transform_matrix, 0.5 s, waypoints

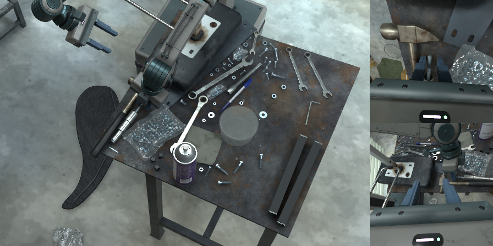R 695 -10 231, -24 74 -62, 97 13 -23, 45. L 735 113 20, 6 -23 -97, 14 96 -22, 22. Camera 1512 605 1671, -42 -19 -89, -44 90 2
right matrix: 0.089 0.966 -0.244 0.695 0.659 0.126 0.742 -0.010 0.747 -0.227 -0.625 0.231; gripper: 0.045
left matrix: -0.988 0.144 0.057 0.735 0.127 0.965 -0.230 0.113 -0.088 -0.220 -0.971 0.020; gripper: 0.022

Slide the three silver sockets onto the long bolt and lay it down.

right matrix: 0.089 0.966 -0.244 0.695 0.659 0.126 0.741 -0.010 0.747 -0.227 -0.625 0.231
left matrix: -0.989 0.136 0.059 0.751 0.116 0.960 -0.255 0.118 -0.091 -0.245 -0.965 0.045
